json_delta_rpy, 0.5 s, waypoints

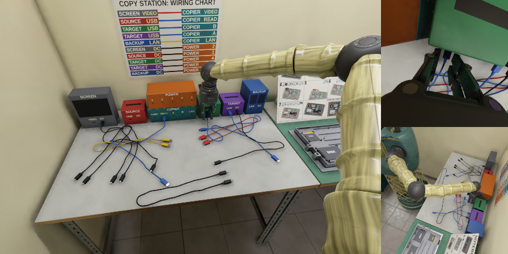R 832 -348 855, 6 -1 -100, -18 -98 0, 28. Base. Head -18 40. Camera 132 -28 1413, 73 -24 -64, -31 -95 0

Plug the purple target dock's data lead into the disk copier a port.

{"arm": {"position": {"x": -30.2, "y": 7.2, "z": 54.0}, "rotation": {"roll": -0.2, "pitch": -0.4, "yaw": 11.5}, "grip": 0.45}, "base": {"forward": 0.2, "left": 0.0, "turn_left": 0.0}}
